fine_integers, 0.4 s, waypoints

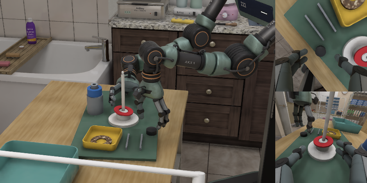R 636 0 57, 37 90 -24, 93 -33 18, 80, tips 0 -49 146, 12 48 146, -12 47 147. L 602 162 63, 0 0 -100, 44 -90 -1, 72, tips 0 45 145, 12 -43 147, -12 -45 147. Base. Camera 1071 1344 757, -30 -85 -42, -94 34 0
63645,48,5723,-16196,-13230,-14413,7954,0,-4918,14554,1151,4773,14648,-1152,4717,14704,60224,16204,6309,-30534,-7153,49,7179,0,4482,14537,1152,-4345,14651,-1152,-4469,14684,0,0,0

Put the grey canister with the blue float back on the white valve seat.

66043,-8875,7414,-19385,-11903,-13737,8044,0,-4920,14550,1152,4731,14648,-1151,4817,14704,60196,16160,6327,-30562,-7169,-84,7185,0,4419,14525,1152,-4384,14652,-1152,-4483,14683,5,11,0
